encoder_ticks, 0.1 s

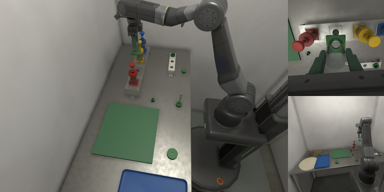R joints 17 42 46 0 92 -18, 629 -238 287, 0 0 -100, 2 -100 0, 43. Torso joints 466. Base. Camera 433 556 824, 12 -61 -78, -99 -17 -2
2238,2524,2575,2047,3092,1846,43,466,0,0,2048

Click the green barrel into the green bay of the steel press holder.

2237,2540,2642,2049,3009,1848,33,466,0,0,2048
